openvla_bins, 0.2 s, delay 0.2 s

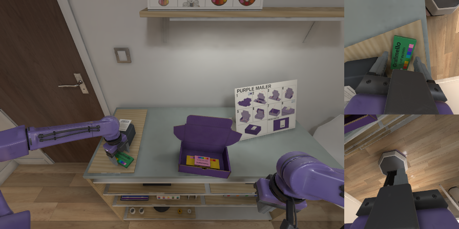R 275 283 430, 0 76 65, 97 16 -18, 0. L -252 205 696, 0 76 65, -49 57 -67, 72. Base. Head 14 41. Camera 1467, 0 -76 -65

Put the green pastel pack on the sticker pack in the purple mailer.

128 128 128 128 128 128 0 128 128 129 127 128 128 180 128 128 128 128 128
